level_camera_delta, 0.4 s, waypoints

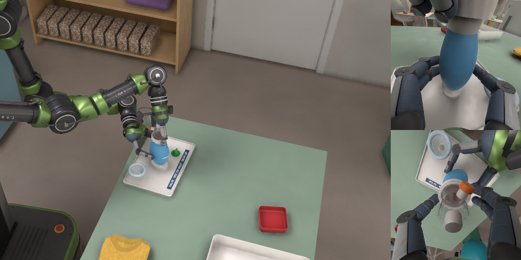R -63 1402 1331, 0 100 0, -30 0 95, 59, tips 0 -39 146, 12 37 147, -12 38 147. L -74 1493 1333, 76 22 -60, -62 -2 -79, 54, tips 0 36 144, 12 -35 146, -12 -34 145. Base. Camera 2414, 3 72 70, 100 -5 0

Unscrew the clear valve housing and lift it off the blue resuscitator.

R501500500500463500488t500509499i500491499m500492499 L500502500500500501485t500471492i500522495m500527492 B500500500
